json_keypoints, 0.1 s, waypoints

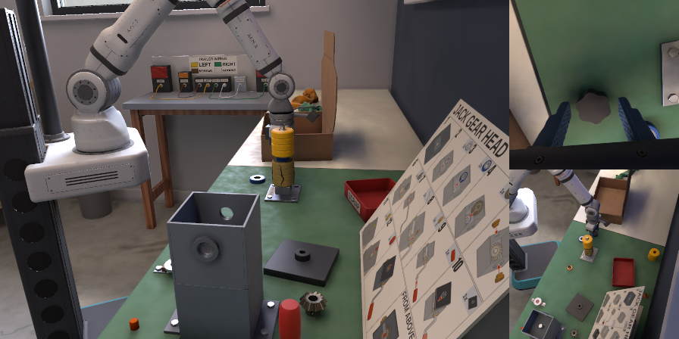R 522 -199 28, 1 -1 -100, -60 -80 0, 57. Camera 67 -1211 421, 32 88 -34, 93 -36 -4
{"arm": {"points": [520.9, -197.9, 148.3, 544.8, -168.2, 28.2, 498.5, -229.5, 28.4]}}

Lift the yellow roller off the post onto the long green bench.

{"arm": {"points": [499.3, -191.1, 187.1, 539.2, -169.0, 66.6, 478.3, -240.3, 69.9]}}
